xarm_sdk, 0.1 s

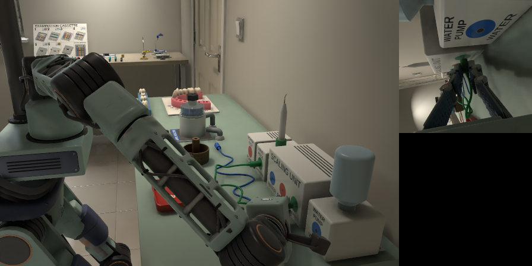R 516 -333 45, 54 78 -31, 2 -38 -93, 14. Base. Camera 222 -914 450, 18 92 -35, 98 -20 0
arm.set_servo_cartesian([515.9, -332.8, 45.3, -108.5, -12.5, -30.3])
arm.set_gripper_position(89)
base.move(0.0, 0.0, 0.0)

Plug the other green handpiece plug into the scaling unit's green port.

arm.set_servo_cartesian([524.4, -334.0, 46.4, -108.4, -13.0, -31.5])
arm.set_gripper_position(0)
base.move(0.1, 0.0, 0.0)
